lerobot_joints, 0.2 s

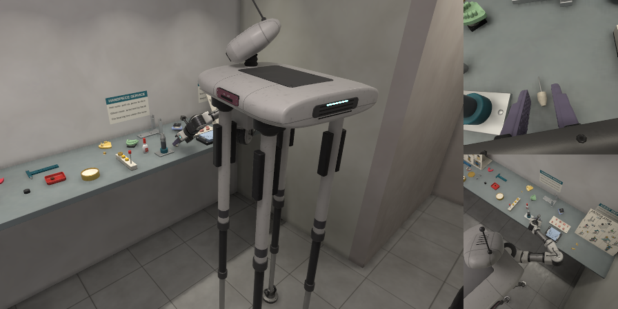R joints 57 102 -103 140 39 -54 -100, 686 132 878, 65 33 -69, 44 -90 -1, 30. Torso joints 596. Base. Camera -812 691 1595, 76 -47 -45, -52 -85 1
{"j1.pos": 56.6, "j2.pos": 101.7, "j3.pos": -103.2, "j4.pos": 140.5, "j5.pos": 38.9, "j6.pos": -53.6, "j7.pos": -99.8, "grip.pos": 27, "t1.pos": 595.6, "forward.pos": 0.0, "left.pos": 0.0, "turn_left.pos": 0.0}

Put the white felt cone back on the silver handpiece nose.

{"j1.pos": 55.5, "j2.pos": 100.5, "j3.pos": -104.5, "j4.pos": 139.4, "j5.pos": 37.4, "j6.pos": -53.9, "j7.pos": -99.6, "grip.pos": 27, "t1.pos": 595.7, "forward.pos": 0.0, "left.pos": -0.2, "turn_left.pos": 0.0}
